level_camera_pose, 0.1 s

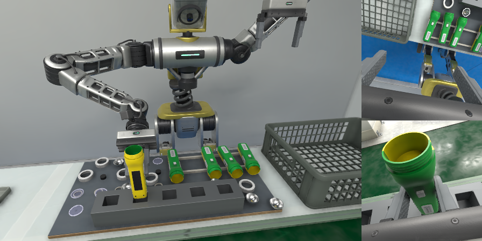R -124 361 432, 10 49 -87, -99 0 -12, 38. L 297 68 671, 0 100 0, -99 0 -12, 110. Base. Camera 520, -1 44 90, 100 2 0
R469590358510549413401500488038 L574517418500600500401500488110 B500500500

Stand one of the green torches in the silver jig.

R469591358510549413401500488032
